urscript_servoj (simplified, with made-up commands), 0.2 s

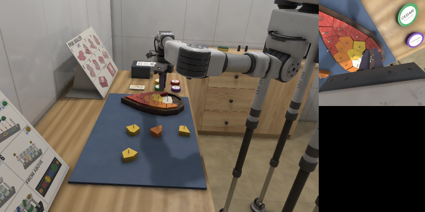R joints -4 96 91 111 84 87 120, 529 -366 83, -1 -1 -100, -72 -69 1, 13. Torso joints 643. Base. Camera 967 584 531, -36 -80 -47, -92 39 5
servoj([-0.0730, 1.6749, 1.5835, 1.9361, 1.4747, 1.5132, 2.0862])
rq_move(226)
set_torso([0.643])
set_base([0.000, 0.000, 0.0000])

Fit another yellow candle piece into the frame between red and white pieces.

servoj([-0.1473, 1.6882, 1.5670, 2.0020, 1.4610, 1.5232, 2.0941])
rq_move(207)
